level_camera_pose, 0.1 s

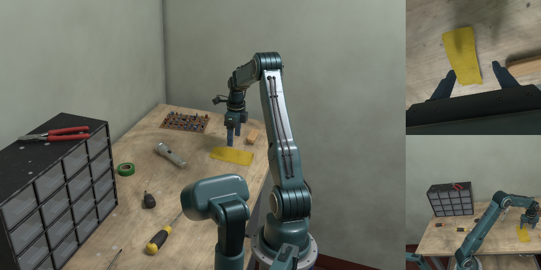R 125 732 1286, 0 100 0, 39 0 92, 76. Camera 804, 0 49 87, 100 -1 0
R531683572500600500539500592076

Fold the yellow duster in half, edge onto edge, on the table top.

R532671569500600499539501592102
